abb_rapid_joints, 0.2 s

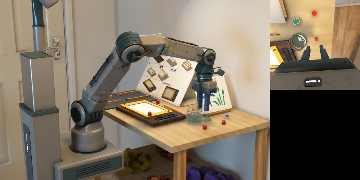R joints -104 -36 -112 94 -34 74 -2, 497 -249 100, 0 1 -100, 1 -100 -1, 33. Torso joints 359. Base. Camera -645 -1563 631, 50 83 -25, 85 -52 -1
MoveAbsJ [-104.0,-36.2,-111.6,93.7,-34.3,74.2,-2.0], vmax, fine, tool0;
g_MoveTo 32.7;
Set_torso [358.9];
Set_base [0.0,0.0,0.0];

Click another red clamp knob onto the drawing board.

MoveAbsJ [-105.6,-39.4,-114.1,95.1,-37.5,70.6,-0.6], vmax, fine, tool0;
Set_base [-0.1,0.0,0.0];
